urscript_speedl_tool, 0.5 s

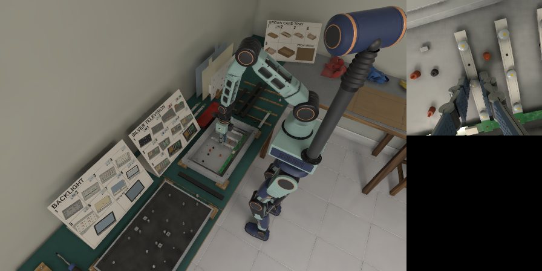R 122 1207 983, 0 100 0, 53 0 85, 20. Base. Camera 1226, 0 76 65, 100 0 0

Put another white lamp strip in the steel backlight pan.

speedl(in_tool([-0.002, 0.008, -0.084, 0.00, 0.01, -0.04]), a=5)
rq_move(211)
set_base([0.000, 0.000, 0.000])
